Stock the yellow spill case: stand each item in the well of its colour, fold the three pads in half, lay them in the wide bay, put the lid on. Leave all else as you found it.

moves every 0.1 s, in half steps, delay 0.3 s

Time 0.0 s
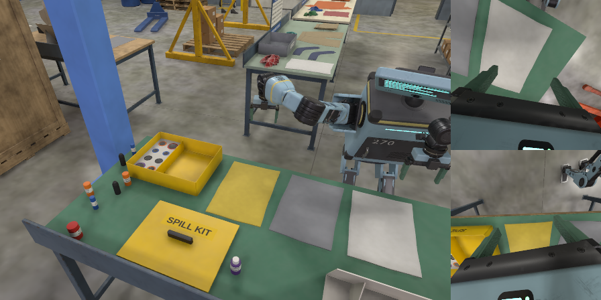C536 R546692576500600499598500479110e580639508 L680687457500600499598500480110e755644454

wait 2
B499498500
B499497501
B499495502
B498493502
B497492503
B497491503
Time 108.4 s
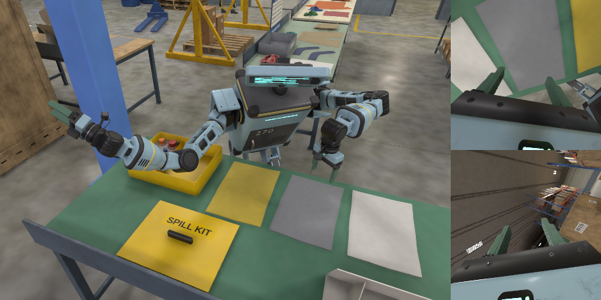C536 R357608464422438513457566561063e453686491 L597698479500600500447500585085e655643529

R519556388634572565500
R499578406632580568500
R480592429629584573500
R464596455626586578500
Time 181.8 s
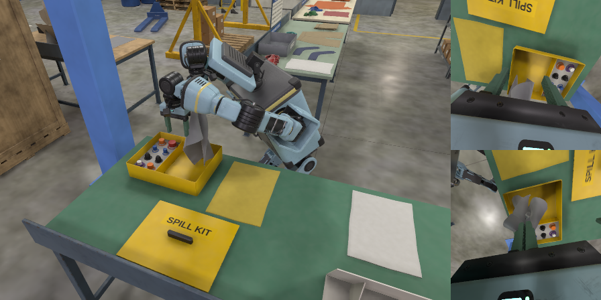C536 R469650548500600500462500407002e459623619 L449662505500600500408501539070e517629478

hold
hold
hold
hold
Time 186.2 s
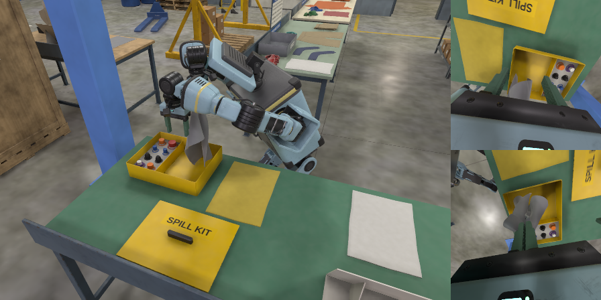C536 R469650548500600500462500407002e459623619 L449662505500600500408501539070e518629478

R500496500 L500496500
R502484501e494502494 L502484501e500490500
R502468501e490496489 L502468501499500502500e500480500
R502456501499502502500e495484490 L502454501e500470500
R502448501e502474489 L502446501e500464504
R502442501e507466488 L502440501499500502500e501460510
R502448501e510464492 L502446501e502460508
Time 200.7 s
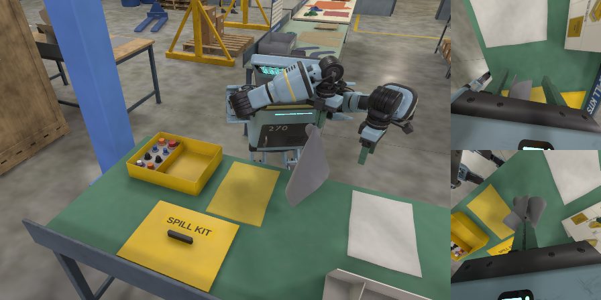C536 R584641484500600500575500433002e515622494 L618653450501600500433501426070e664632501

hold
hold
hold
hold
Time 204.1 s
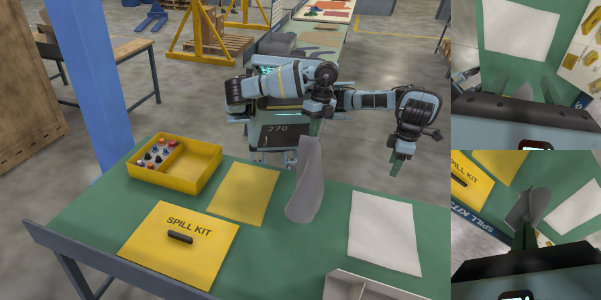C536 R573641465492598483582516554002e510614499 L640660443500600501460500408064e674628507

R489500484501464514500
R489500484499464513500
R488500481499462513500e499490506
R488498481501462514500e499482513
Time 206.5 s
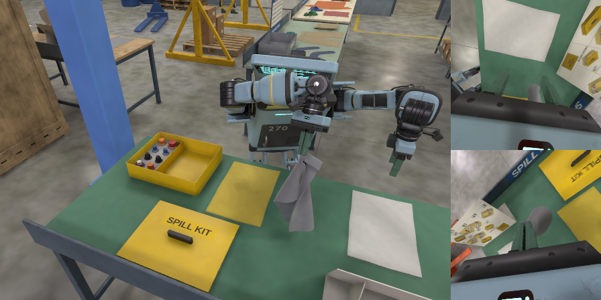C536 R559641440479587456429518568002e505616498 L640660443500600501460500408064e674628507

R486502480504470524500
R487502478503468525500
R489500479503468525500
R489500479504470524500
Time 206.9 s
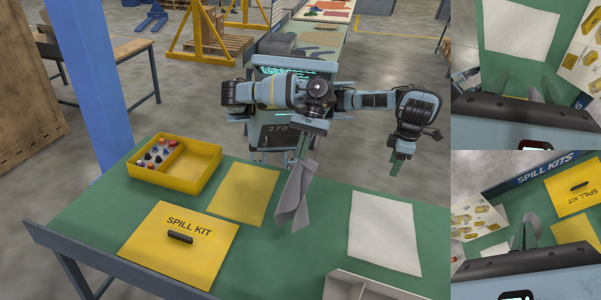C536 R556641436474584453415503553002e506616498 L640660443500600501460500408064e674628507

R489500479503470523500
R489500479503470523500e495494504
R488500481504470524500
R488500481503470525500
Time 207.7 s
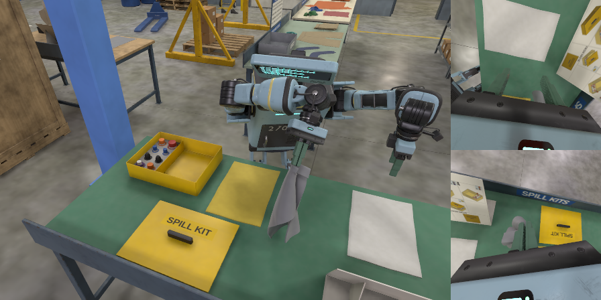C536 R551641427468576444406468510002e505616498 L640660443500600501460500408064e674628507

R491500480503472523500
R492500483503474518500
R492500486504478516500
R494502487502482515500
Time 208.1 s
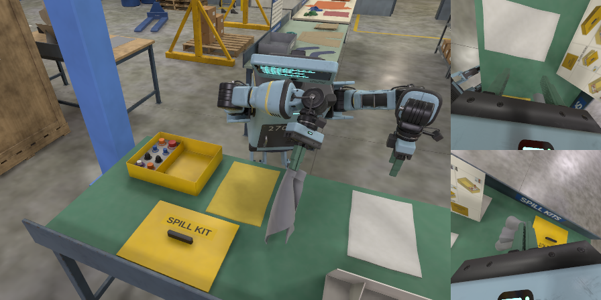C536 R549641423467572438414451488002e503618497 L640660443500600501460500408064e674628507

R496502488501484514500
R496500491501486510500
R497500493502488508500
R498500496500492507500
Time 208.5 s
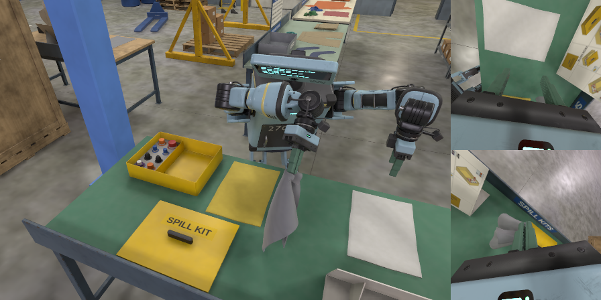C536 R547641419469568434426439471002e501618497 L640660443500600501460500408064e674628507

R498500496501494505500
hold
hold
hold
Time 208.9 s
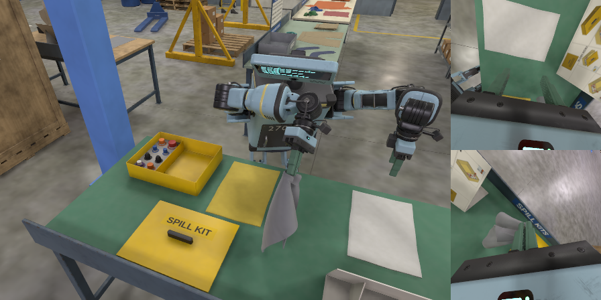C536 R546641417470567432434434465002e500619497 L640660443500600501460500408064e674628507

hold
hold
hold
hold
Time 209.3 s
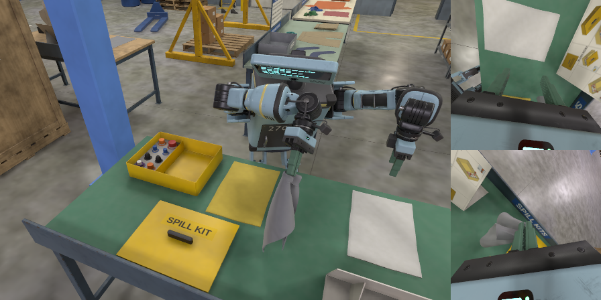C536 R546641417470567432435434463002e499619497 L640660443500600501460500408064e674628507

hold
hold
hold
hold
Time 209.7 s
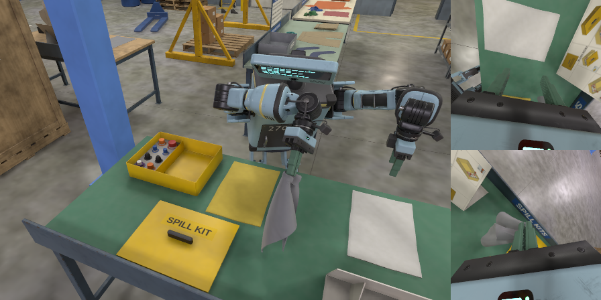C536 R546641417470567432435434463002e499619497 L640660443500600501460500408064e674628507

hold
hold
hold
hold
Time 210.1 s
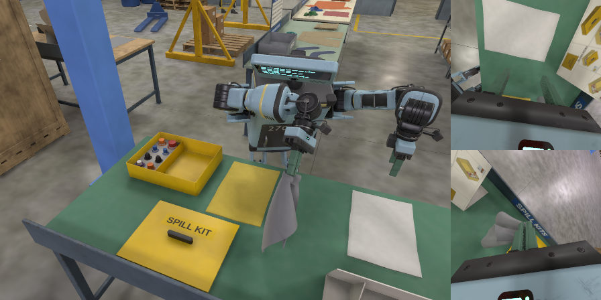C536 R546641417470567432435434463002e499619497 L640660443500600501460500408064e674628507

hold
hold
hold
hold
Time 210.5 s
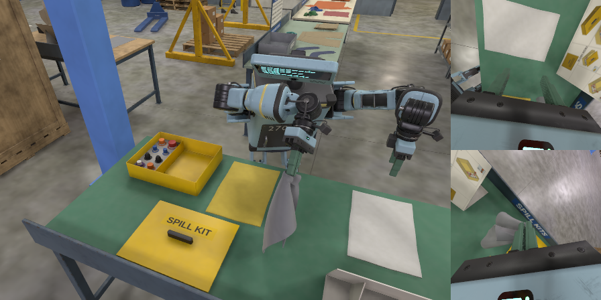C536 R546641417470567432435434463002e499619497 L640660443500600501460500408064e674628507

hold
hold
hold
hold
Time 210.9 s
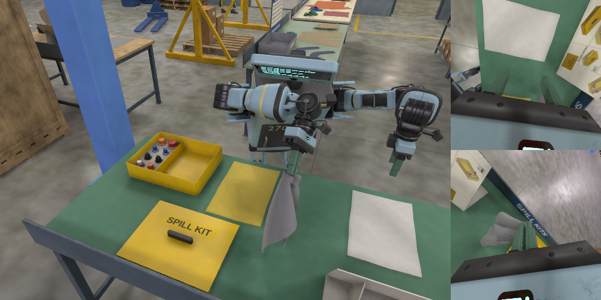C536 R546641417470567432435434463002e499619497 L640660443500600501460500408064e674628507

hold
hold
hold
hold
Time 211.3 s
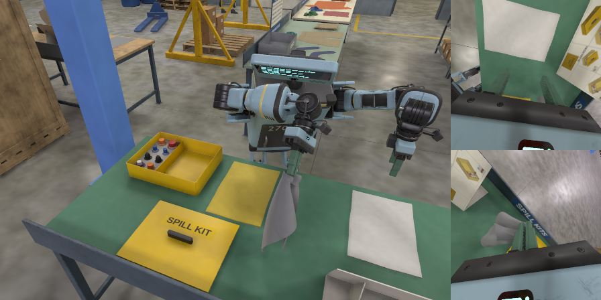C536 R546641417470567432435434463002e499619497 L640660443500600501460500408064e674628507

hold
hold
hold
hold
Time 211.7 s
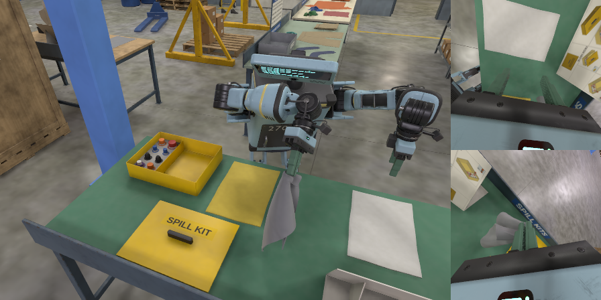C536 R546641417470567432435434463002e499619497 L640660443500600501460500408064e674628507

hold
hold
hold
hold
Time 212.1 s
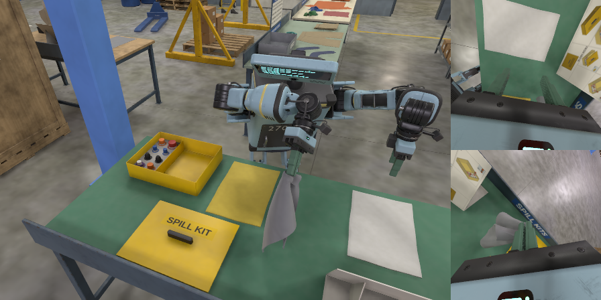C536 R546641417470567432435434463002e499619497 L640660443500600501460500408064e674628507

hold
hold
R505502499
R512504500
R518508501503500499500
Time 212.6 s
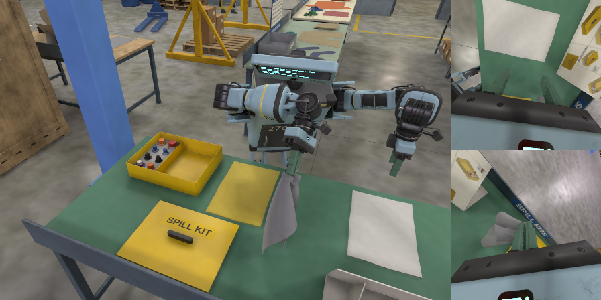C536 R546641417470567432435434463002e499619497 L640660443500600501460500408064e674628507

R524510503
R532514505503500499500
R534516509504500498500
R538520514507500497500
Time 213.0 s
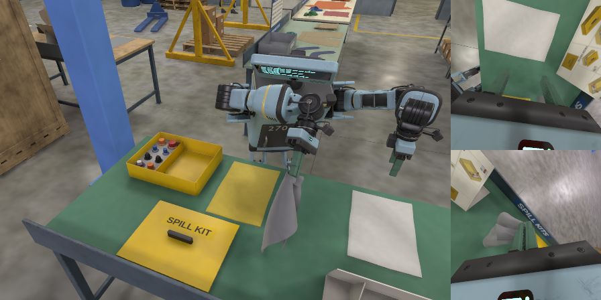C536 R548642417471567432434434463002e501619496 L640660443500600501460500408064e674628507

R540524519507500497500e524502498
R539528528508500495500
R536530533510500495500
R532532536510502495500
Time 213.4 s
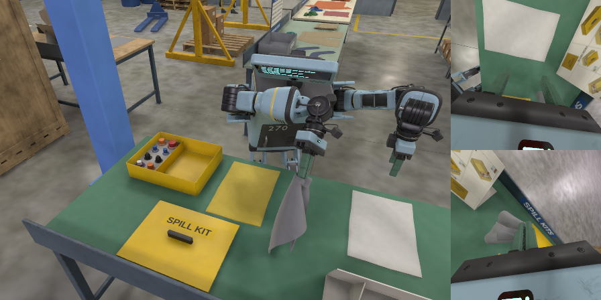C536 R556646419472570435433436461002e507620495 L640660443500600501460500408064e674628507

R530532539510502495500
R527532540510502495500
R528532538510502495500
R528532538508502495500
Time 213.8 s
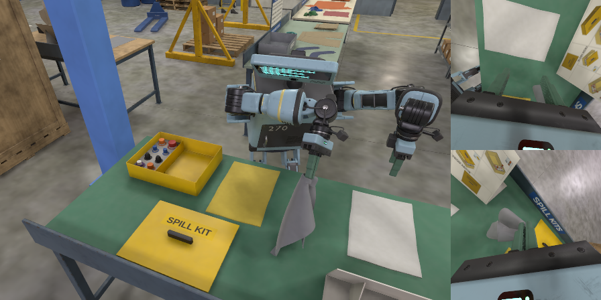C536 R563652425474575439431442458002e510622495 L640660443500600501460500408064e674628507

R528532538508500495500
R528532538510500495500e508504498
R528534538510502495500
R528534538509502494500
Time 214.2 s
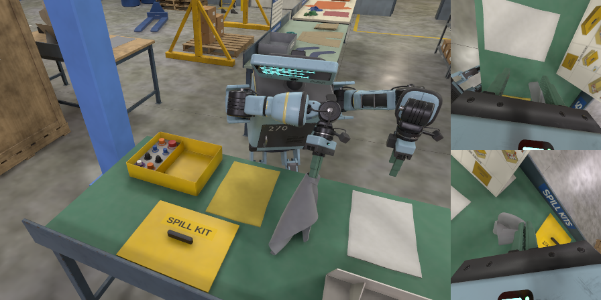C536 R569659434476580445428447455002e511623493 L640660443500600501460500408064e674628507

R527536537509502494500
R524534538509506494500
R524536538510510492500
R524538538510512492500
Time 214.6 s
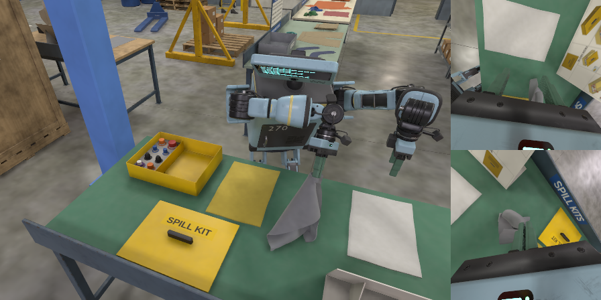C536 R576668443479585451425454452002e513625493 L640660443500600501460500408064e674628507

R522538537508512491500
R522538537508512491500
R522540537509512489500e510514495
R523540535509512489500
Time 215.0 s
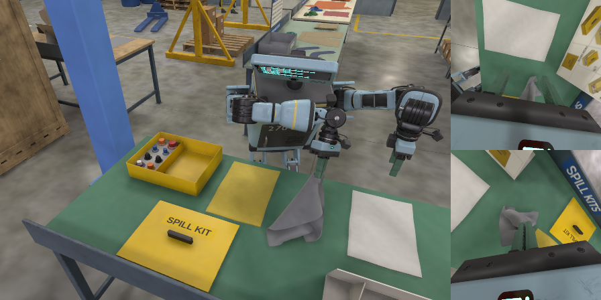C536 R581676451481589458419461455002e516629491 L640660443500600501460500408064e674628507

R521540534508512491500
R520538536508512491500
R520536533508512491500
R519532530507510492500
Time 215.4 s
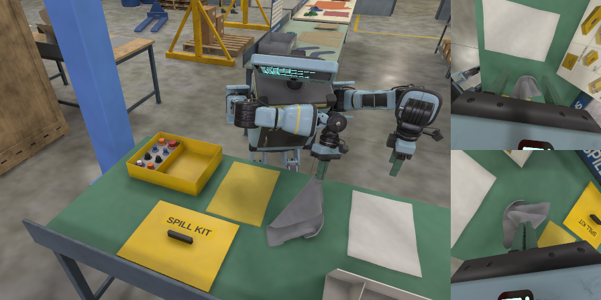C536 R586684459484592465413470461002e518632490 L640660443500600501460500408064e674628507

R517528526506508494500
R514524523506508494500
R510518518504506493500
R509514512503504495500
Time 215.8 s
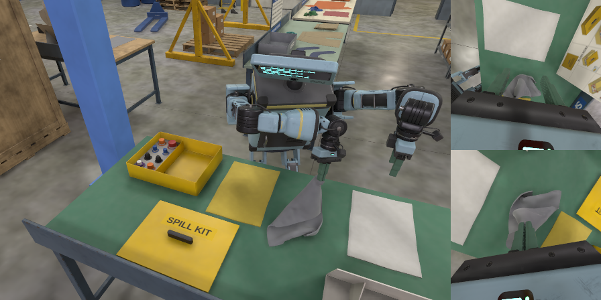C536 R590692466487595471408477467002e520637488 L640660443500600501460500408064e674628507

R505510508
R502506504
R501502503500502500500
hold
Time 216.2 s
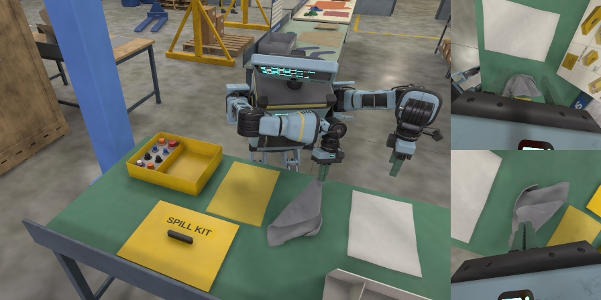C536 R592696470489596474406481470002e521640488 L640660443500600501460500408064e674628507

hold
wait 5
R500502500500504500500
R500504500501506498500
R499504502501508498500
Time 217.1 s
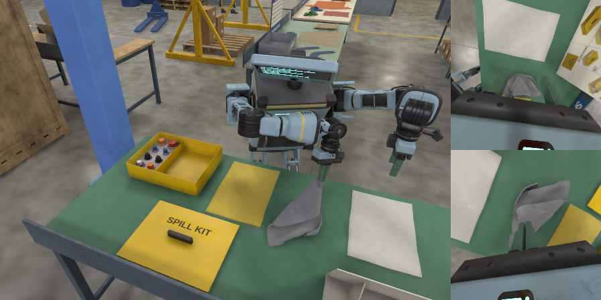C536 R592696470489596474406481471002e521640488 L640660443500600501460500408064e674628507

R500504504499512497500e499494502
R500504507501516498500
R499504509502516497500
R499504509502518497500
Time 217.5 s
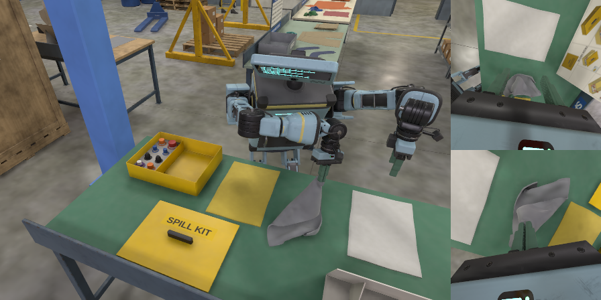C536 R592697470488596475405482475002e521641488 L640660443500600501460500408064e674628507

R499504509502520497500
R501504510502520497500
R501506510502518497500
R500506512502518497500
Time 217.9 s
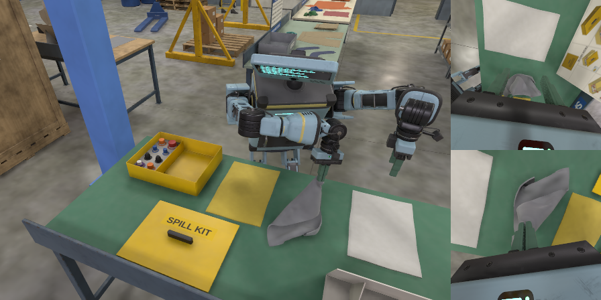C536 R592698472488597478402485488002e522640488 L640660443500600501460500408064e674628507

R500504512500520496500
R499504509500520496500
R499504509502518497500
R501506510503520495500
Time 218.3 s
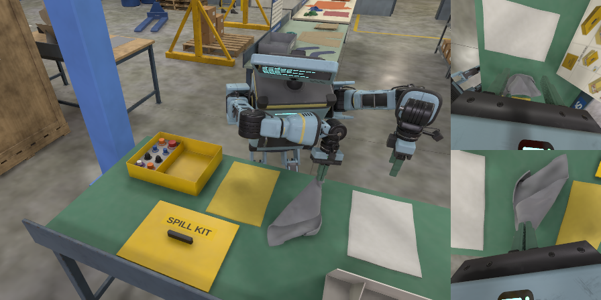C536 R592699474487597481401487500002e522641487 L640660443500600501460500408064e674628507

R501504510502520497500
R501504510502518497500e499494502
R501504510502518497500e502496501
R499504509502520497500
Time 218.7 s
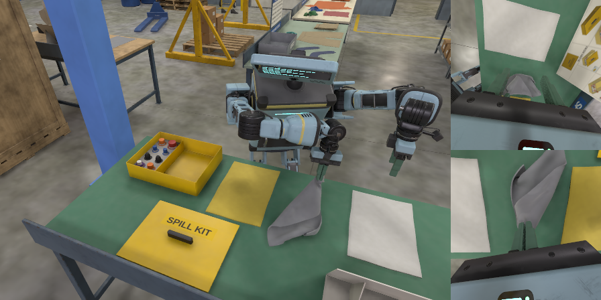C536 R592700476488598484402491516002e521642487 L640660443500600501460500408064e674628507

R499506509502520497500
R501504510502520497500 L500498500
R501504510502520497500
R501504510500518496500
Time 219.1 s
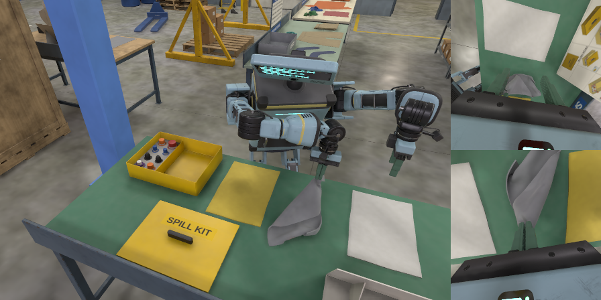C536 R592701479488598487405493530002e521642487 L640660443500600501460500408064e674628507

R501506510500518496500
R499506509502520497500
R499504509503520495500
R501504510503520495500
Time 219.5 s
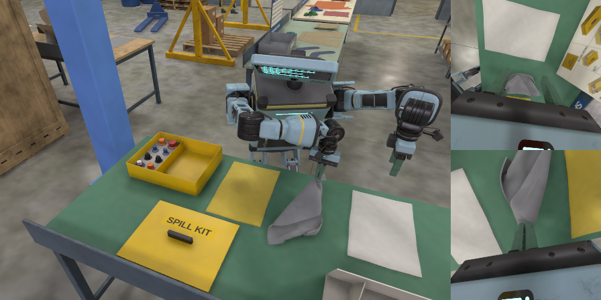C536 R593702481490599489410495543002e521643487 L640660443500600501460500408064e674628507

R501504510502518497500
R501506510502518497500
R501506510502520497500e498494499
R501504510502520497500e497494501
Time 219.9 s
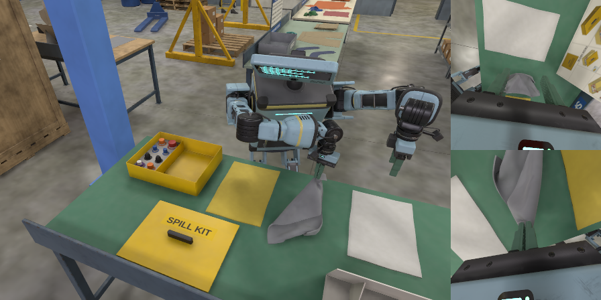C536 R592703483492599493417497556002e520644486 L640660443500600501460500408064e674628507

R501502510502518497500
R501504510502518497500
R501506510502520497500
R501506510502520497500
